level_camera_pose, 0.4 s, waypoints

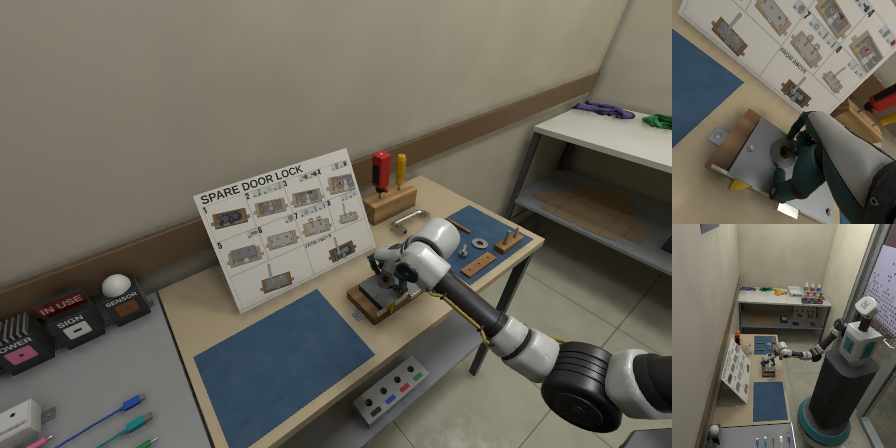R 109 610 550, 0 100 -1, -58 1 81, 32, tips 15 15 107, 16 79 107, 7 44 70, -10 40 63, -21 39 57. Base. Camera 1452, -2 61 79, 100 3 0
R527652388500600499442501581032t500500500i500500500m500500500r500500500l500500500 B500500500

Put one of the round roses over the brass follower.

R527648387t501500500m499499503r500500502l500500502
